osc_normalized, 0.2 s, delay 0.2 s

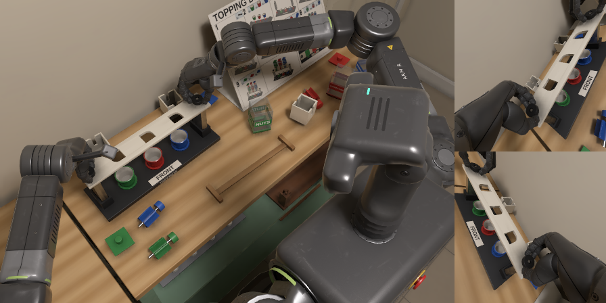R 562 -47 149, 0 0 -100, 84 54 -1, 23, tips 15 28 124, 24 65 125, 6 66 125, -9 40 58, -21 40 53. L 548 283 149, -1 0 -100, -90 43 1, 21, tips 16 -28 124, 24 -65 125, 6 -64 124, -9 -41 58, -21 -41 53. Base. Camera -15 331 905, 43 -36 -83, -65 -76 -1

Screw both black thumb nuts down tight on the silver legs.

[-0.001, 0.006, -0.006, -0.002, 0.000, -0.516, 0.83, -0.002, -0.009, 0.007, 0.000, 0.000, 0.000, 0.001, 0.007, 0.002, -0.006, 0.004, -0.005, -0.002, 0.005, -0.006, 0.007, -0.002, -0.001, -0.002, -0.002, -0.512, 0.86, -0.006, 0.014, 0.007, 0.000, -0.009, 0.006, 0.000, -0.006, 0.006, 0.000, 0.000, 0.000, 0.000, 0.000, 0.000, 0.000, 0.000, 0.000]
